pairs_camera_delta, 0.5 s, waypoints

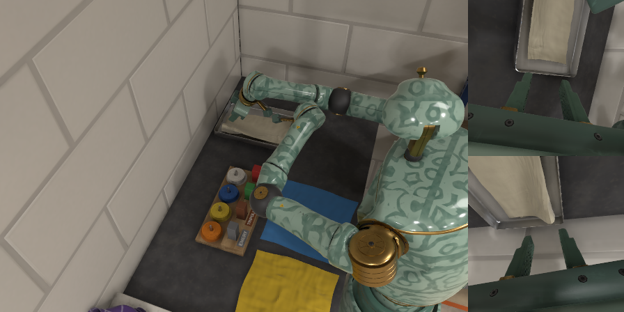R 2 -153 1516, -35 34 87, -33 83 -46, 38. L 204 -95 1450, -9 9 99, 32 -94 11, 41. Base. Camera 1987, -5 -64 -77

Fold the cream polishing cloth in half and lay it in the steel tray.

R: position x=-9 y=+5 z=+14 rotation rx=+0.6 ry=+0.2 rz=-0.1 | L: position x=+4 y=+26 z=-24 rotation rx=-2.8 ry=+4.4 rz=+11.8 | base forward=+0 left=+0 turn_left=+0.0
